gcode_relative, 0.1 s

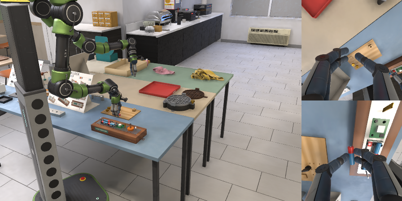R 369 -128 100, 0 0 -100, -82 -57 0, 9, tips 0 -14 145, 12 12 147, -12 12 146. L 670 109 260, 0 -1 -100, -32 -95 0, 15, tips 0 16 145, 12 -16 147, -12 -15 146. Base. Camera -400 -1577 902, 54 74 -40, 80 -59 -2

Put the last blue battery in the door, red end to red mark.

T1 G91 G1 X-10.0 Y-5.7 Z-2.4 A0.1 B-0.1 C-2.2 S0.0
T2 G91 G1 X0.0 Y0.0 Z0.0 A0.0 B-0.1 C0.1 S14.2
